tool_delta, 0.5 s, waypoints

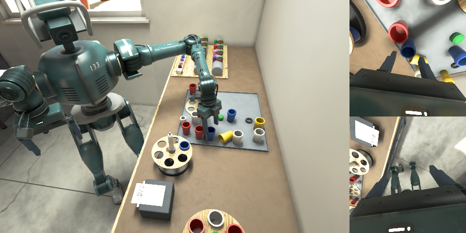R -378 443 375, 0 100 0, -89 0 -46, 110. L 128 678 641, 12 98 -15, 77 0 64, 58. Base. Camera 777, -4 69 72, 100 6 0

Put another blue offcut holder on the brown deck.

R500500500 L505500527500500500500 B500500500
